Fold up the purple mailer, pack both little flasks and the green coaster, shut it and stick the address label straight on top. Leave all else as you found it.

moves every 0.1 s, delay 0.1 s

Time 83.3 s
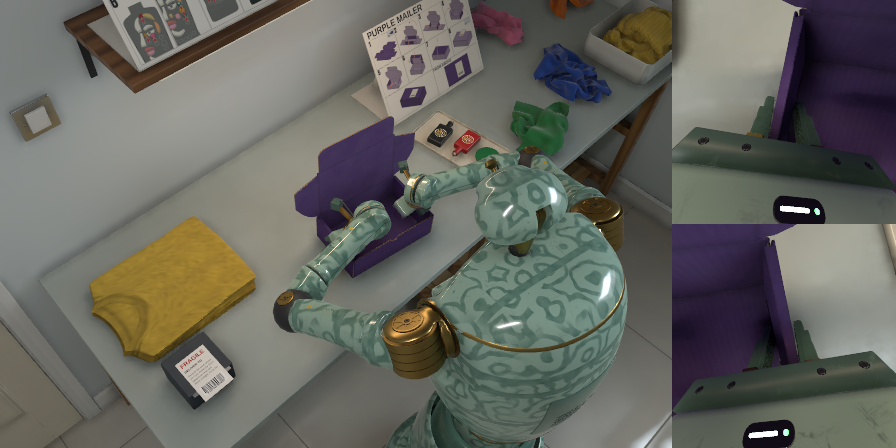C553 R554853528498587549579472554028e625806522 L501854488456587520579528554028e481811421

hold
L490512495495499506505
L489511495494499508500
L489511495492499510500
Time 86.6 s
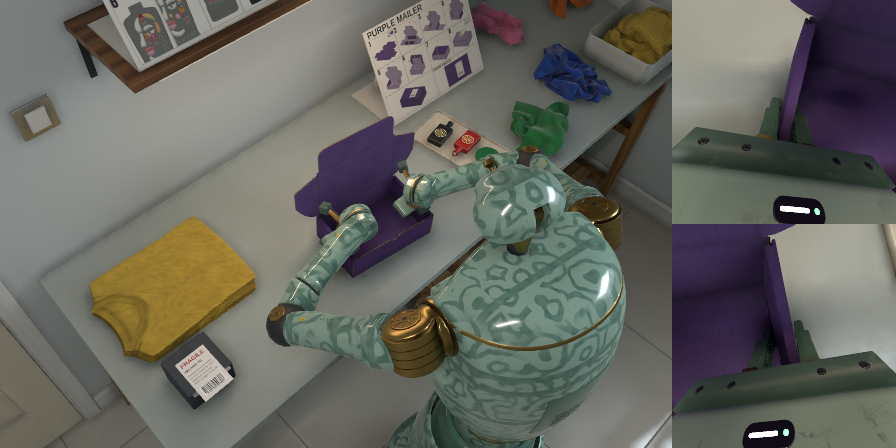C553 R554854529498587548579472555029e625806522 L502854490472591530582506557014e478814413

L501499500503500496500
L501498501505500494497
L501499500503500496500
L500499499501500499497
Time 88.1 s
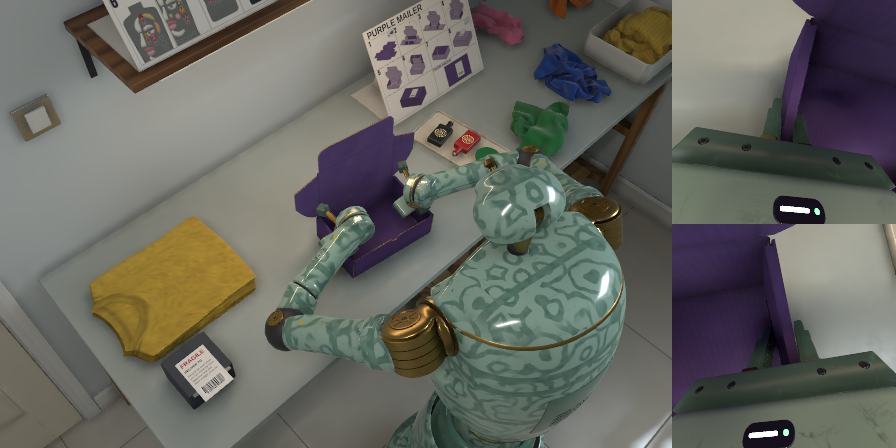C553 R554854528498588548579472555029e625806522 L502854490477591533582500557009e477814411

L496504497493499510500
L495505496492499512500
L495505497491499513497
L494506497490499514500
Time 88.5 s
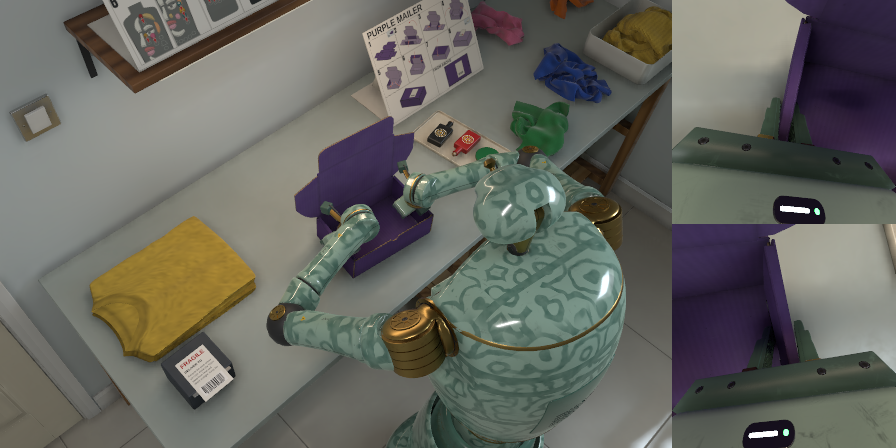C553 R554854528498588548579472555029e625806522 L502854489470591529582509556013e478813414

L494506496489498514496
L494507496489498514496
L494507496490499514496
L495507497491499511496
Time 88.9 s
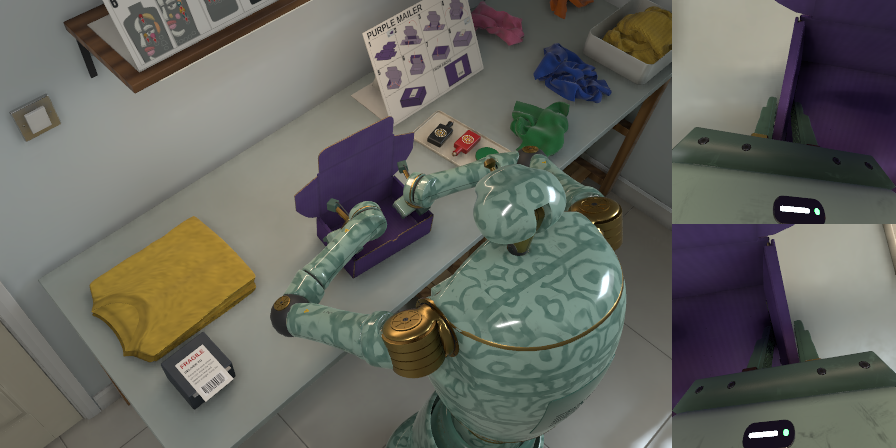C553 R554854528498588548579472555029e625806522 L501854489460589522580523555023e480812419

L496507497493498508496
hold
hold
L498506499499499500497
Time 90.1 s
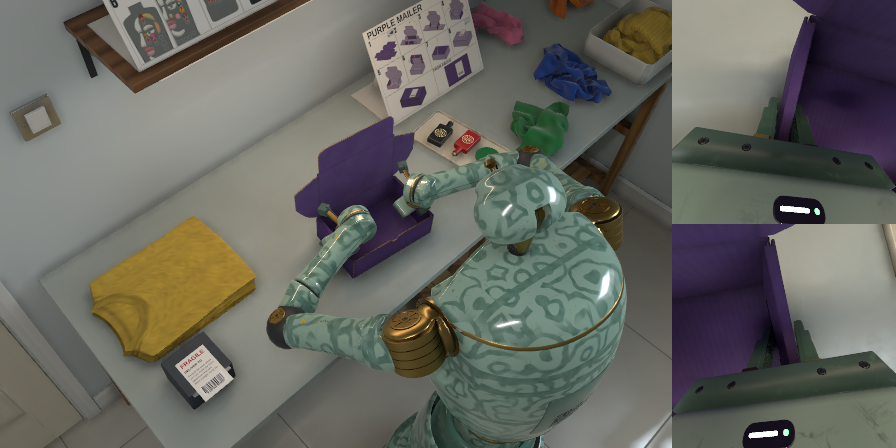C553 R554853528498588548579472555029e625806522 L503854490476592532582502558018e478814412

hold
R500500500500500500500 L500500500500500500497
hold
L500500500501500500497
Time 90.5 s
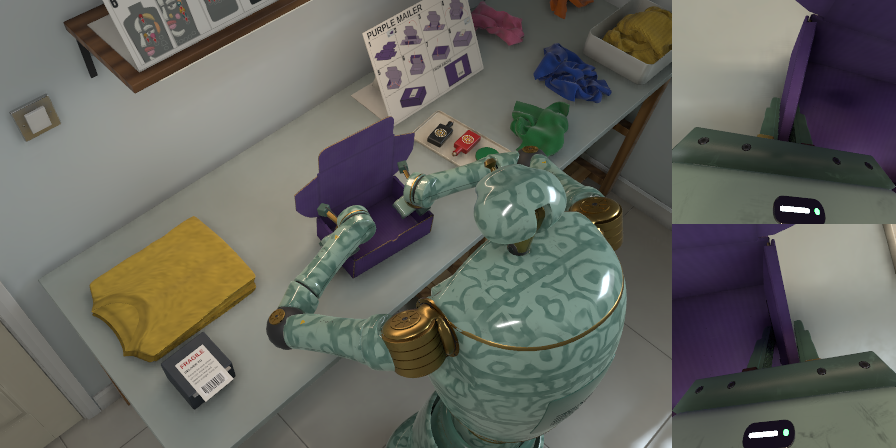C553 R554854528498588548579472555029e625806522 L503854490476592531582502558013e478814412

hold
L500501500501501500497
L500503500
L500508500502501501500
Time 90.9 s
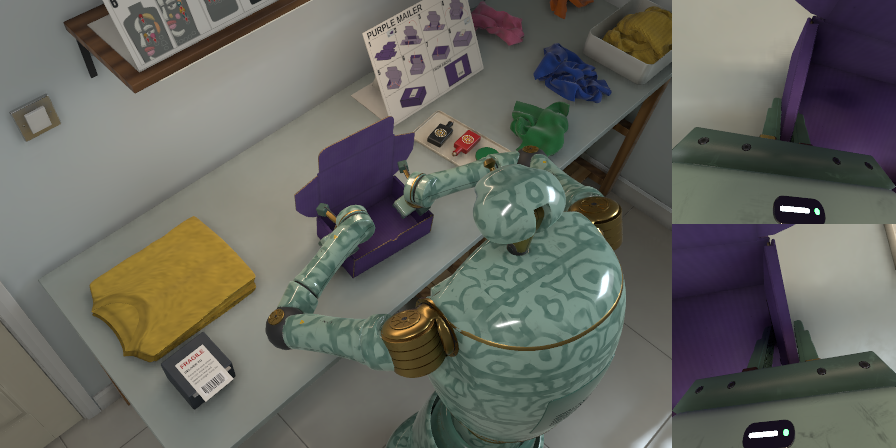C553 R554854528498588548579472555028e625806522 L502854490477592532582501557009e478814411

L500511500
R499500500 L500513499
L500515499500500500496
L500515499500500500508
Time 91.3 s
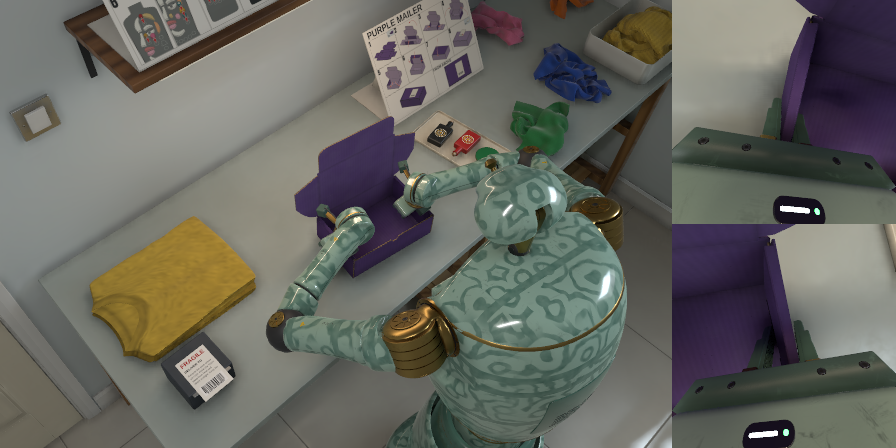C553 R554853528498588548579472555028e625806522 L502854490477591534582500557009e478815410

L500516499
hold
hold
hold
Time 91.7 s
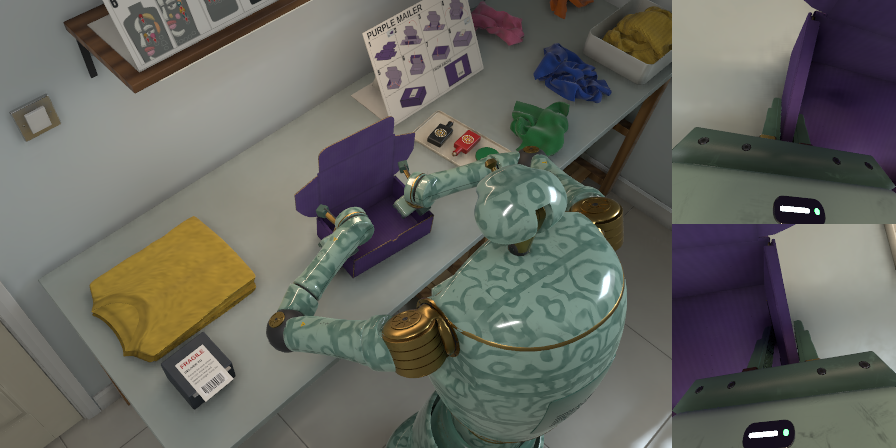C553 R554853528498588548579472555028e625806522 L503855490478592532582500557010e478815410

R498499499498500503508
R496498498495500508500
R495499498493500511508
R495500498492500512508 L499512500502500502500
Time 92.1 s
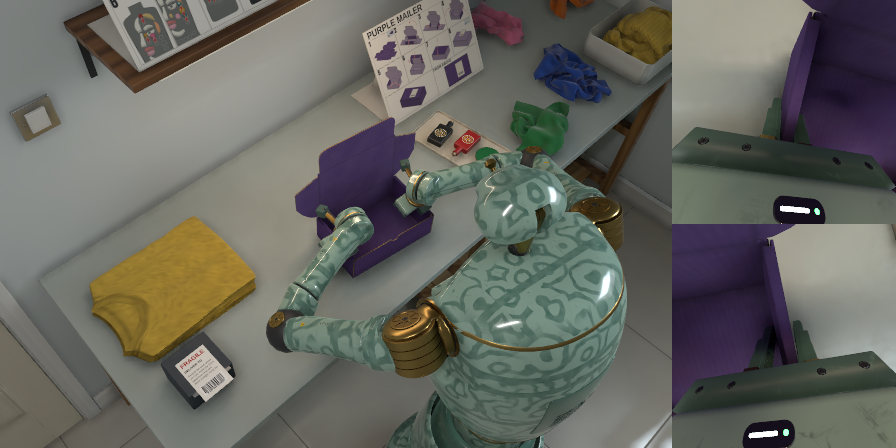C553 R554853528493589544580479556026e627807522 L503855490478592532582500557009e478815410

R496501498492500511508
R496502499493500510508
R497503499495500507508 L499513500
R499503500498500503508 L499513500501500503500
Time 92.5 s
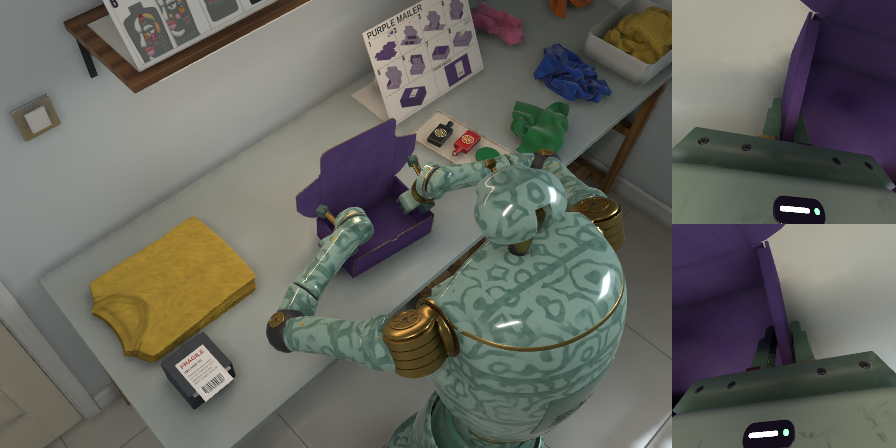C553 R552853527478591534582499557022e635809522 L503855490478592533582500557009e478815410

R499502500500500500508
R500502501501500500508
R499502501500500500508
R499502501500500500508
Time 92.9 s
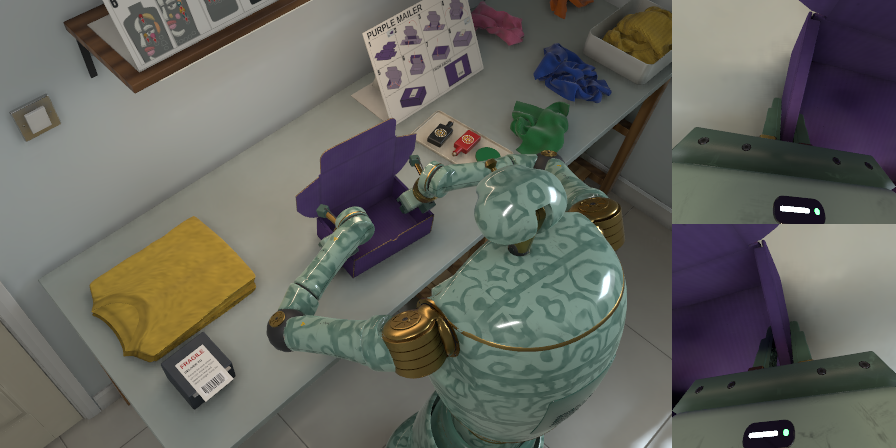C553 R552854527475591533582502557018e636810522 L503855490477592532582501557009e478815411

R499501501500500500508
R499501501500500500508
hold
R499501501500500500508 L499501501500500500500
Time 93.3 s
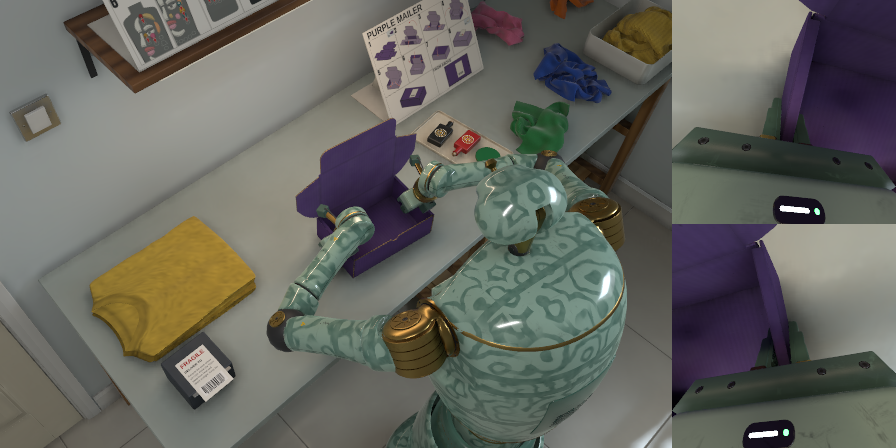C553 R552854527476592532583502556015e636809522 L503855490477592532582501557009e478815411

hold
R499501500500500500508
hold
R499501499500500500508
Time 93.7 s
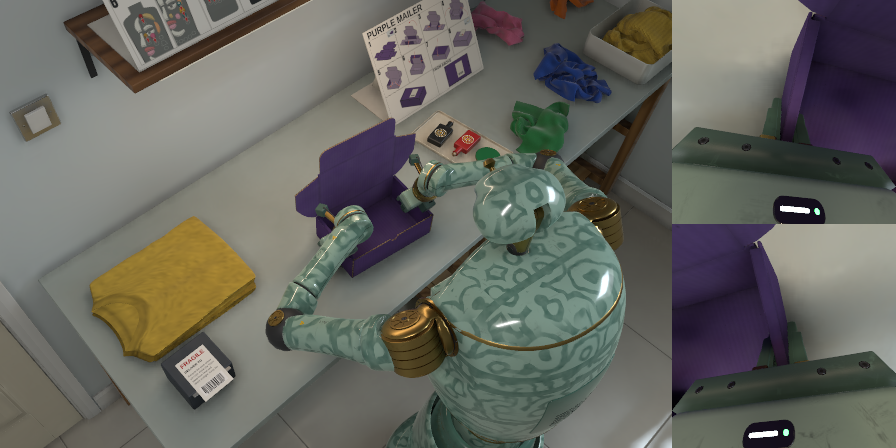C553 R552854527477592532583501556012e636809522 L502855490478592531582500557009e478815411

hold
R499501498500500501508
R499505499 L501506500501500501500
R500510500501499500500 L501512499502500503500
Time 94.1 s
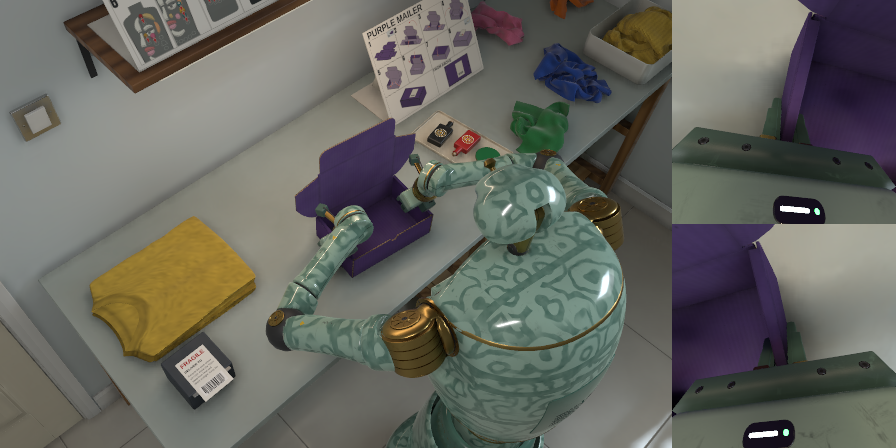C553 R552854527477592532583501556010e636809522 L502855490478592531582501557009e478815411

R500514500502499499500 L500515499501499504500
R500515500 L500515498499499505500
R500515500502500499508 L500515498498499507500
R500515501503500499500 L499515498497499508500
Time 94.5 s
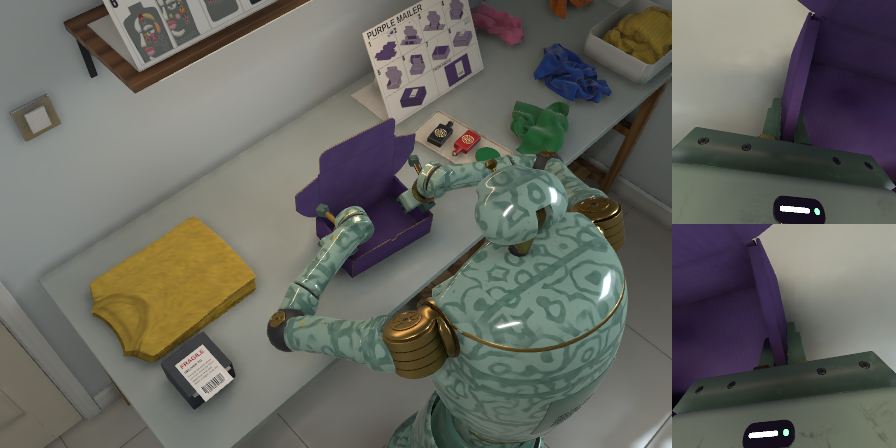C553 R552854527478592533582500557010e635809521 L502855490477592532583502556010e478815411

L499515498498499507508
hold
hold
L500515498
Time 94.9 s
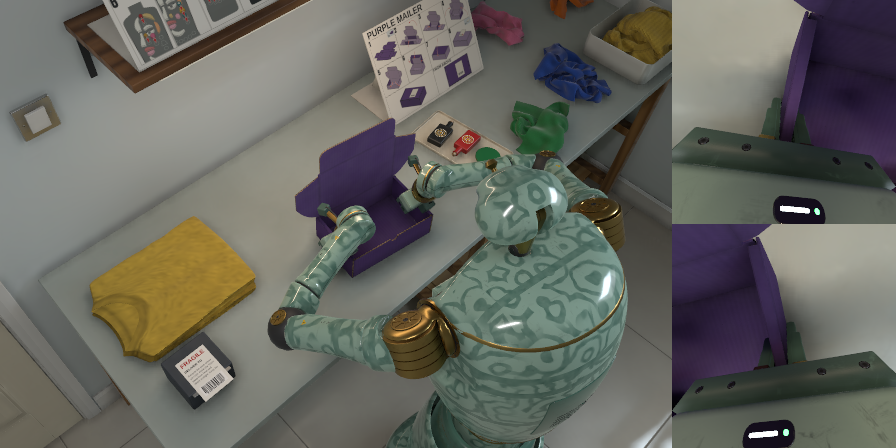C553 R552855527479592533582499557010e635810521 L502855490475592531583504555011e478815412

L500515498499498505508
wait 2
R501514501504500498500 L500515498499498505500
R501515502505500496500
R502514502506501495500
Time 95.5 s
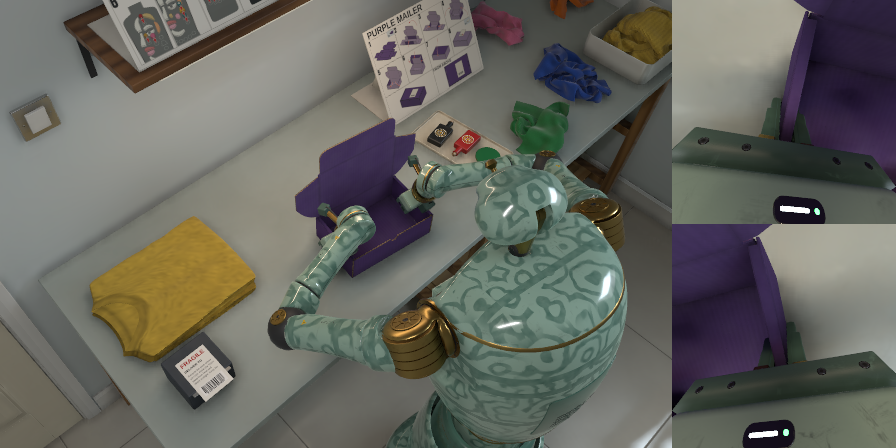C553 R552855527479592533582498557010e635810522 L502855490474592531583505555011e478815412

R502514503507501494500
hold
R502514502505502496508
R502514502505503496500
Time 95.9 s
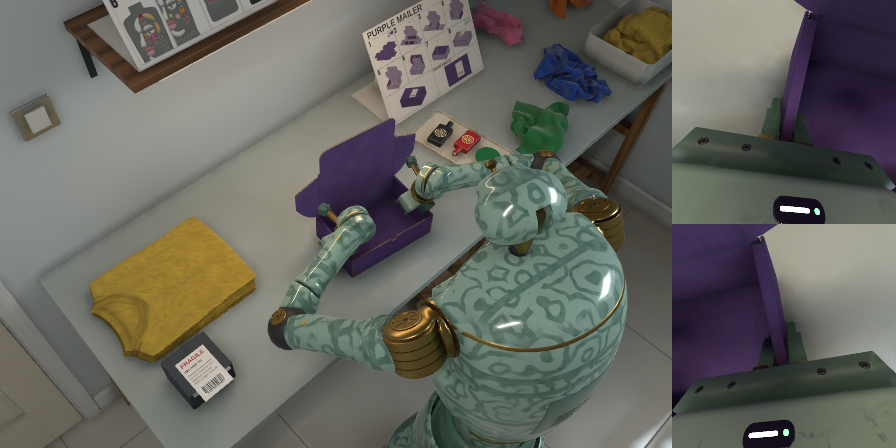C553 R553855527481592535581495559011e634809522 L502855490474592531583505555011e478815412

hold
hold
hold
hold
R501510501502502500520 L500511498501498503521
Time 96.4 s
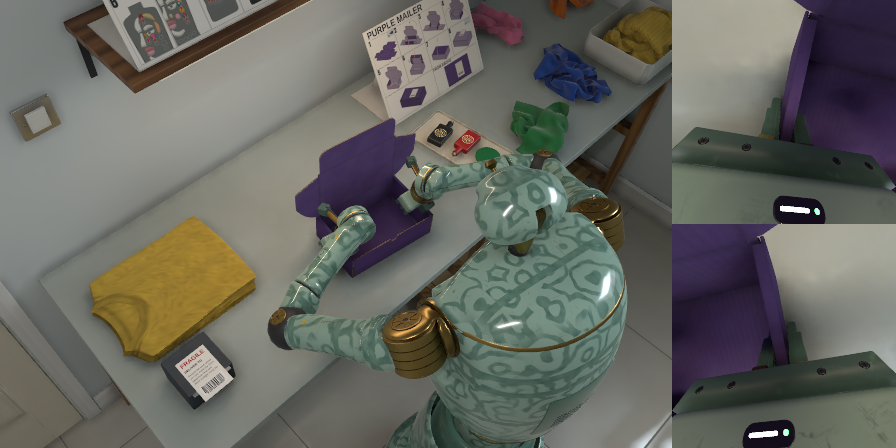C553 R553855527482592535581494558012e633809522 L502855490474592531583505555011e478815412

R500506501500502503500 L501506499502498500500
R499501501500502504500 L502502499503498499500
R499498501501502504500 L502498500504499500500
R499495501501501503500 L501495501
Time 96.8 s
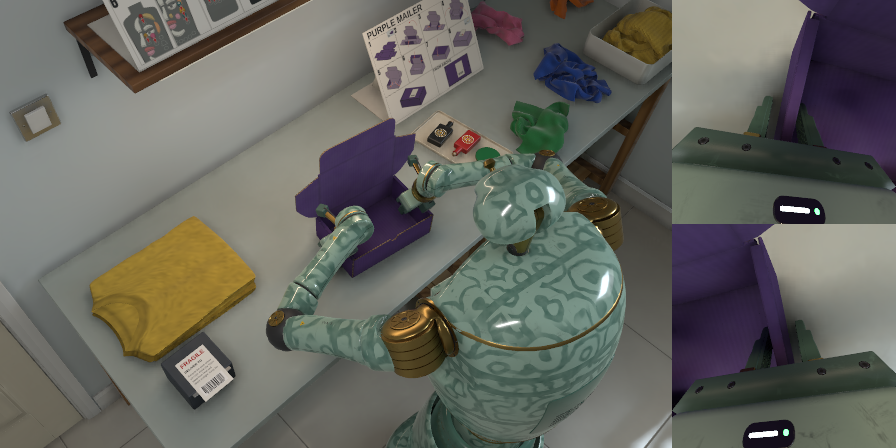C553 R552854527478592532582499557032e635809522 L502855490477592532582501557032e478815411

R500494500 L500494501
R500495500 L501495500502500501500
L501498499501500500500
hold
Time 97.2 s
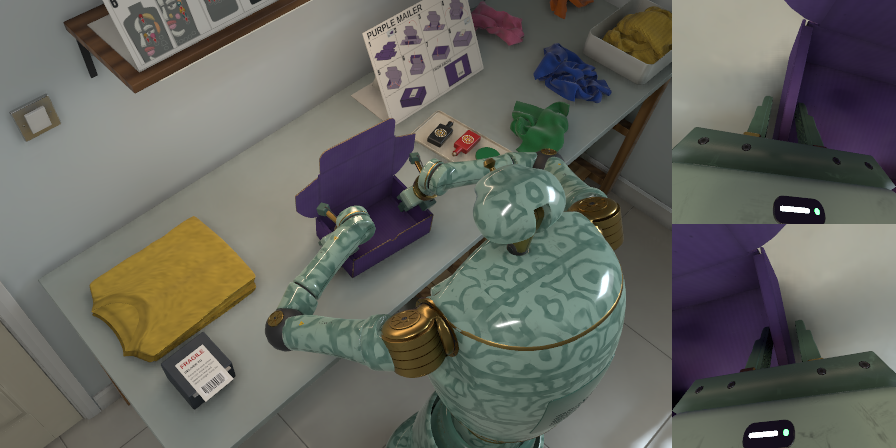C553 R552852527476591533582501557032e636809522 L502853490476591534582500557032e477814411

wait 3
L501501500
L501502500
hold
hold
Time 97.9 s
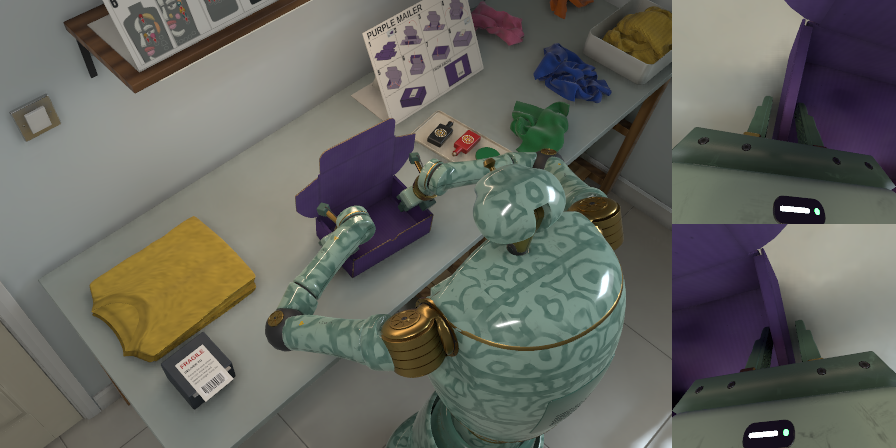C553 R552852527476591533582500557032e636809522 L503853490476591534582500557032e478815411

hold
R503483497497501497540 L502482497497500497540
R505465494493501495540 L504464494493500495540
R505456493492500494529 L505456492491500494540
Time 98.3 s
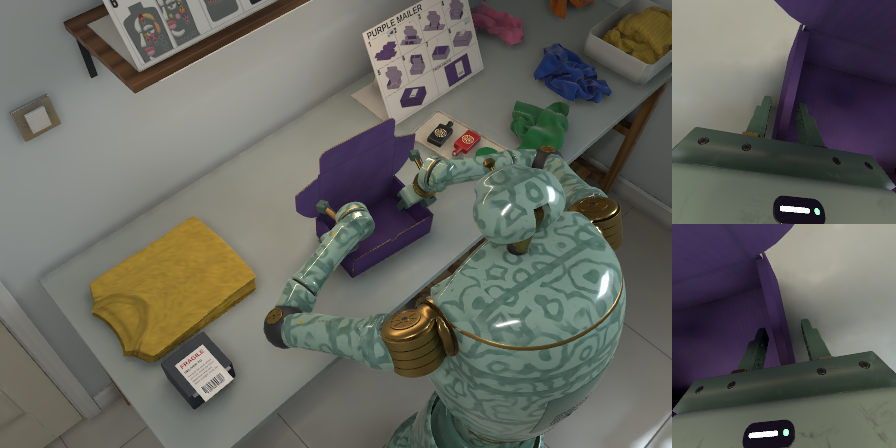C553 R553847527479593531583500556062e635807523 L503848489479593531582500557050e477813411

R507457492491500493500 L506457491491500494510
R509459488490500493500 L508458487491499493500
R511460484490501493500 L512460483490499493500
R513461482490501493500 L514461481489500493500
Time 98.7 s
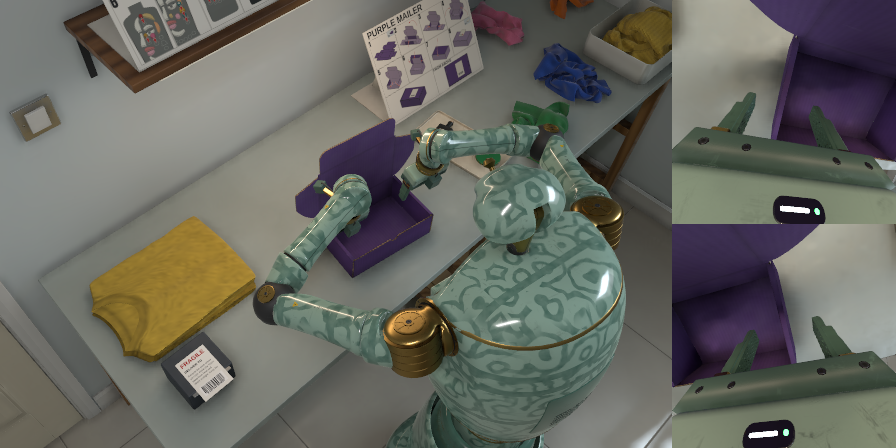C553 R556829522487598518583501556076e632792527 L506830484488597519582499557075e472797417

R513463483491500493500 L513463482490500493500
R509477489494500495500 L508476488494500495500
R503491495 L503491495497500498500
hold
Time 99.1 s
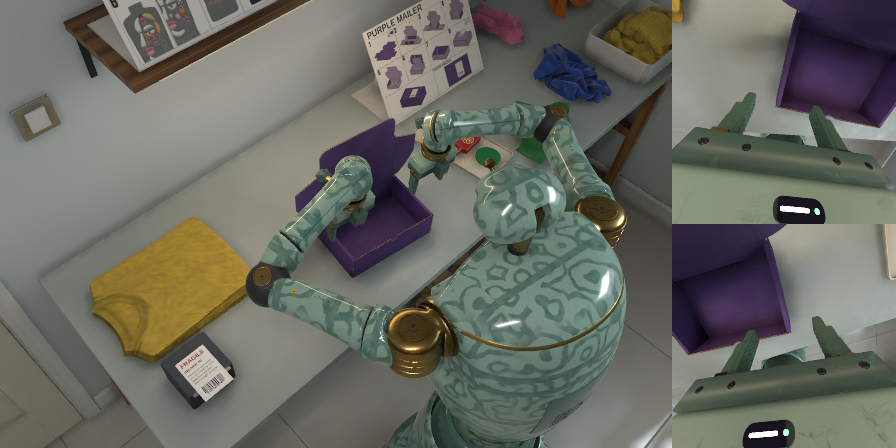C553 R560817516495600508583500556076e631778529 L510818478495600508582500557075e470782419

hold
B500500501
B501499511
B503497528
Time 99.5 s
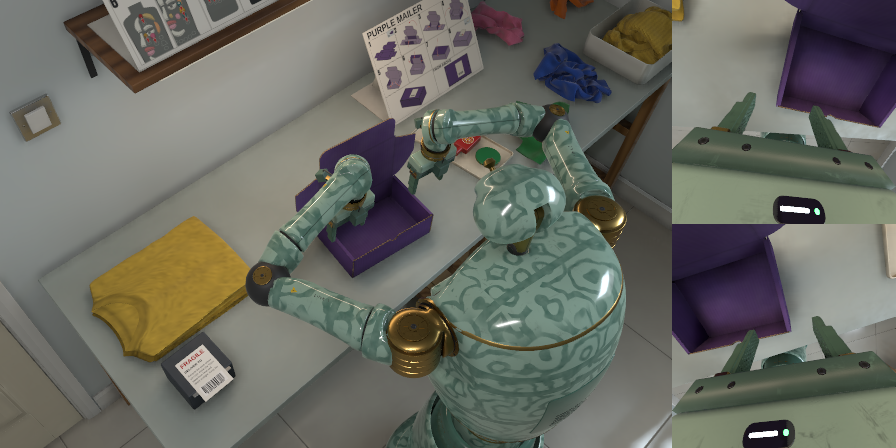C553 R560817516495600507583500556076e631777529 L510818478495600507582500558075e470781419

B504496544
B505496551
B505496551
B504496541
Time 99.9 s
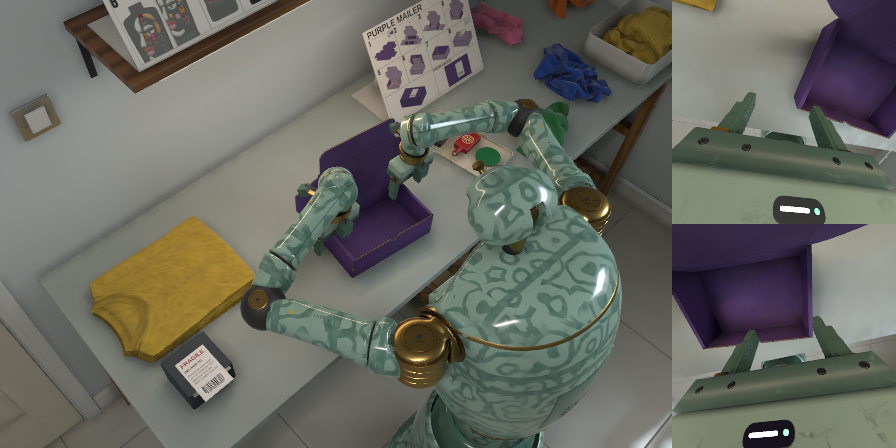C553 R544817512494600507575500567076e616778534 L500818468494600506573500568075e469781406

B502498523
hold
hold
hold
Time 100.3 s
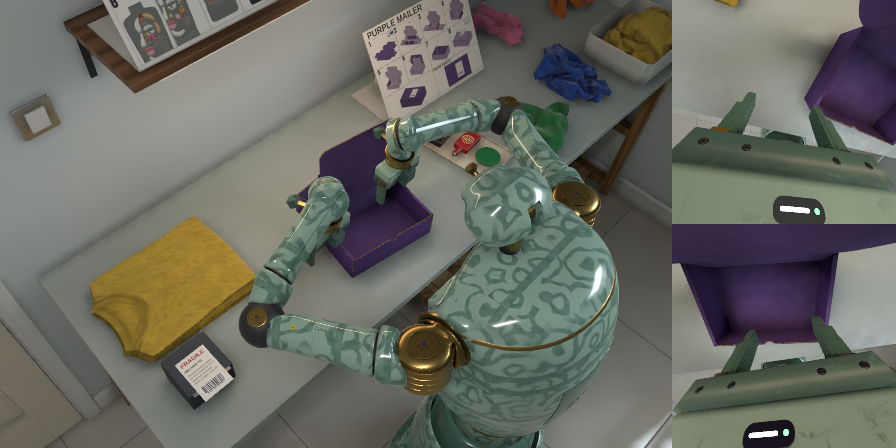C553 R538817509494600506571500571076e605777536 L497818463494600506569500572075e469781397

hold
R523503513500510500487 L486500490500504500500
R546507527501520500500 L472499480500508500500
R554508532501524500500e559501509 L467499476500509500500
R554508532501524500500e560502504 L466500476500509500500
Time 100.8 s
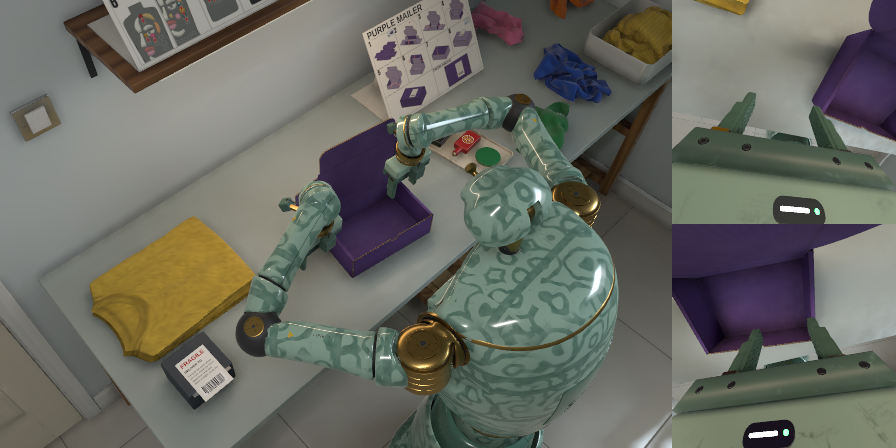C553 R548818515495600508580500560063e616777538 L491818459494600507573500568075e467783390

R554508531501524499500e560501499 L466500476500509500500
R554509532501525499500 L468500478500508501500
R552509536501525499500 L481500486499505501500
R547509540501526499500 L494500495
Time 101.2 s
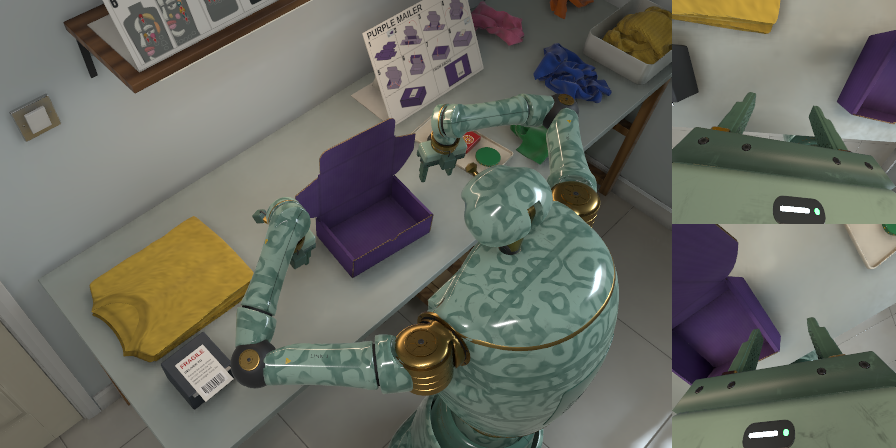C553 R571822529497599511596500527063e642778538 L476818449495600508582499557075e466786377

R534509548501526499500
R519508556501525500500
R504507560501524500500
R495507561502523499500
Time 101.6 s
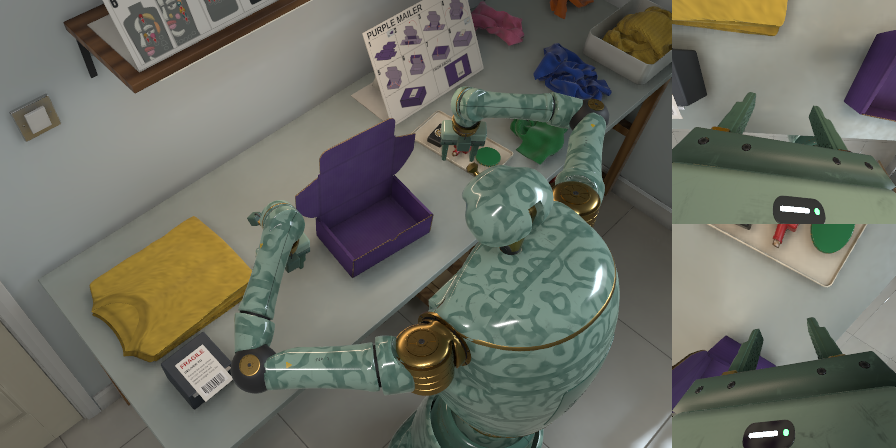C553 R586826550502599511599499489063e656778535 L474818447495600507583500556075e466786376

R491506562502522499500
R490505562502521500500
R490505561503521500500
R490505558503520500500
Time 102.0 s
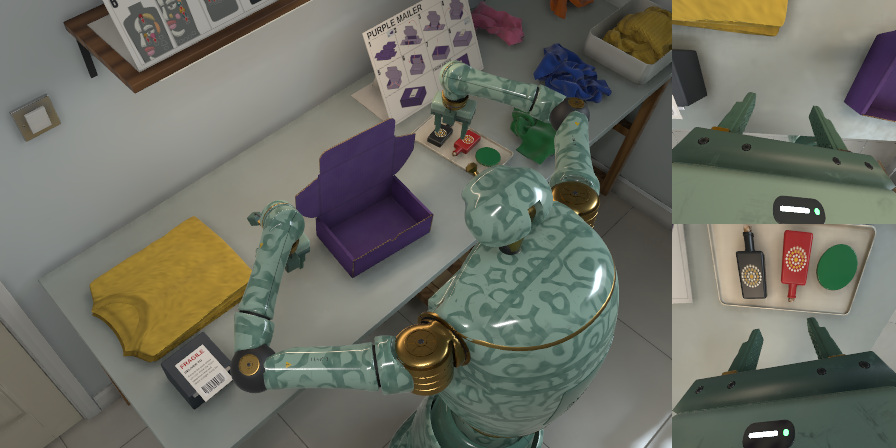C553 R583829577507599510590498457063e644780538 L474818448495600507583500556075e466786376

R493503535503513501500
R497500512
R500499501502500500500
L501499499
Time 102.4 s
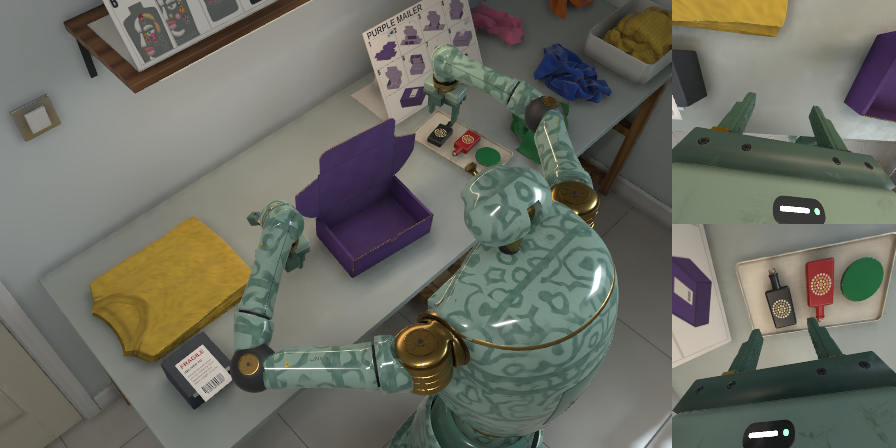C553 R581831592508599510580500439063e631780539 L474818448495600507583500556075e466786376

hold
hold
R499499499 L500499499
L500498499
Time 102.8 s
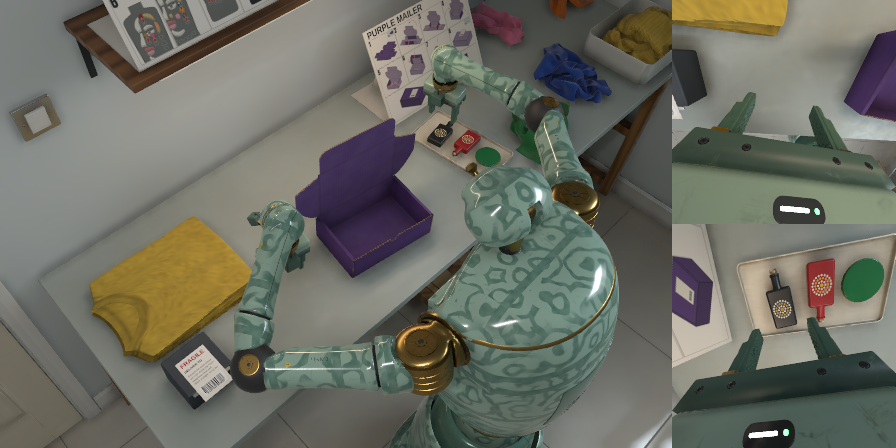C553 R580831592509599511580500440063e631780539 L474818448495600507583500556075e466786376

hold
R500499500
hold
hold
R503514504
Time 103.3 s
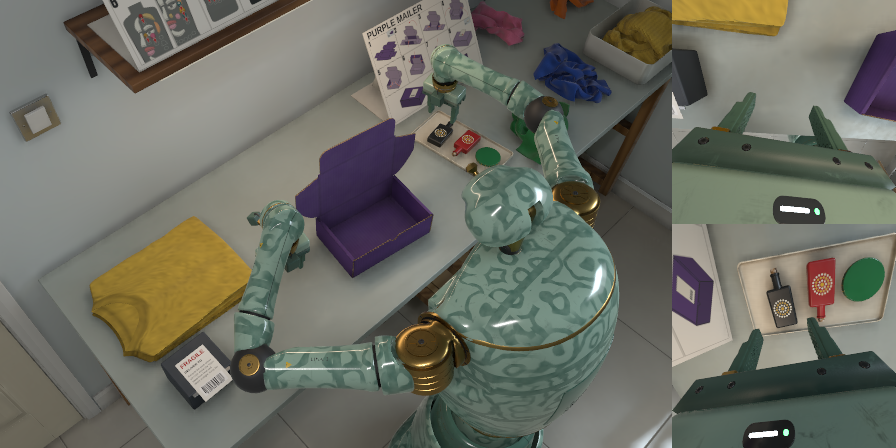C553 R580831592508599511580500440063e630780539 L474818447495600507583500556075e466785376

R505528509500499500500
R505533510
R504532507500499500500
R503530504
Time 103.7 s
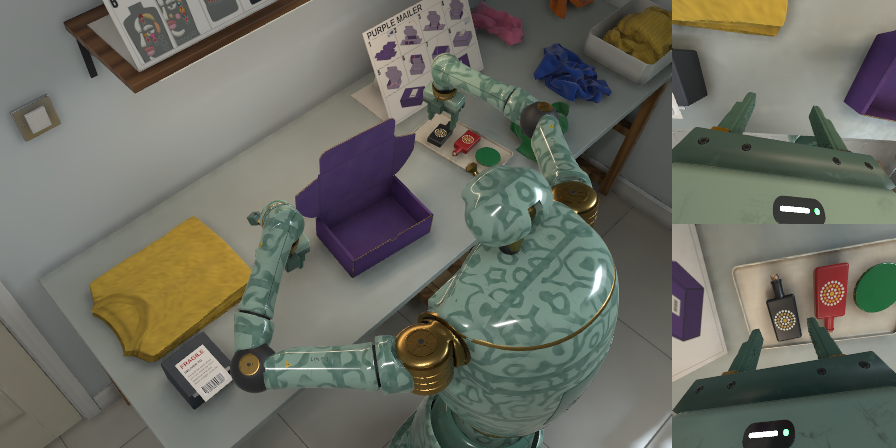C553 R582840596509599511580499441063e629785539 L474818448495600507583500556075e466785376

R502527502501499501500
R501521501
R501515500
R500507499
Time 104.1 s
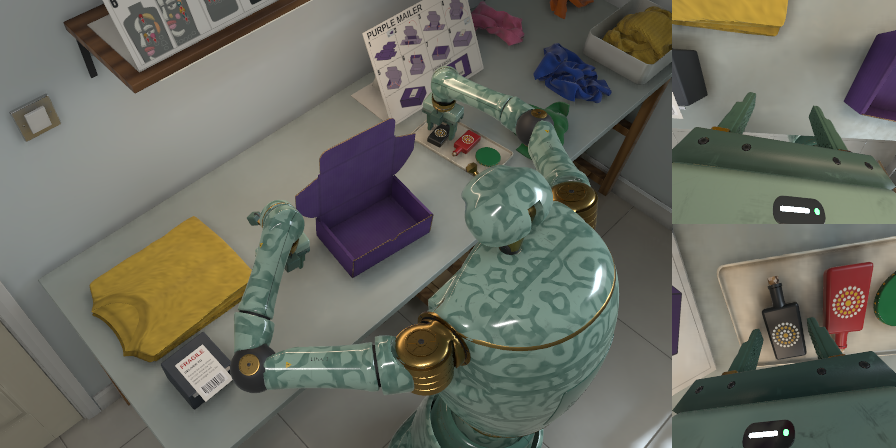C553 R582853597508599511581500441063e627790538 L474818447495600507583500556075e466785376

hold
hold
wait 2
R500500500500500500460
R500500500500500500460
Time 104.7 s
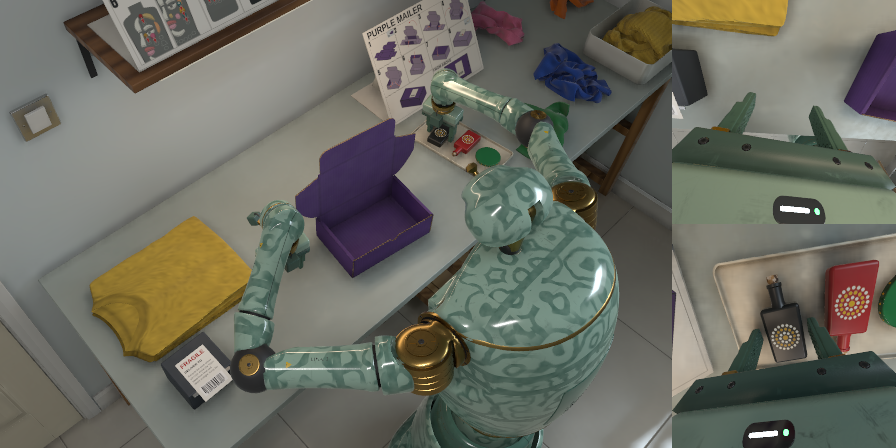C553 R582854597508599511581500442063e627791538 L474818447495600507583500556075e466785376

R500499500500500500460
R501499500500500500490
R501498499500500500490
R500493499500500500490
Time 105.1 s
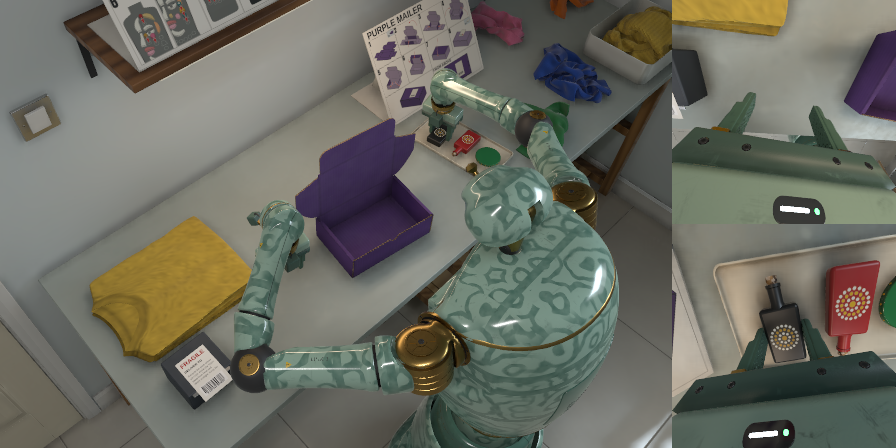C553 R582854597508599511581500442047e627791538 L474818447495600507583500556075e466785376

R500485500
R500471500
R500458499
R501450493500499500500
